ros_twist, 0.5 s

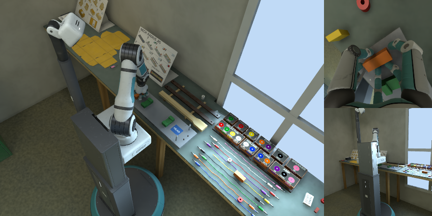R 423 321 40, 1 21 -98, 1 -98 -21, 40, tips 0 -31 147, 48 -15 147, 16 22 147, -15 21 147, -48 -16 147. Base. Camera -333 -663 1446, 44 44 -78, 73 -68 3

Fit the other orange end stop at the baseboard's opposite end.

twist: {linear: {x: 0.007, y: -0.027, z: 0.153}, angular: {x: 0.00, y: 0.00, z: 0.03}}
gripper: {position: 0.042}
thumb: {thumb_x: 0.000, thumb_y: 0.000, thumb_z: 0.000}
index: {index_x: 0.000, index_y: 0.000, index_z: 0.000}
middle: {middle_x: 0.000, middle_y: 0.000, middle_z: 0.000}
ring: {ring_x: -0.002, ring_y: 0.002, ring_z: 0.000}
little: {little_x: 0.000, little_y: 0.000, little_z: 0.000}
cmd_vel: {linear: {x: 0.000, y: 0.000}, angular: {z: 0.000}}
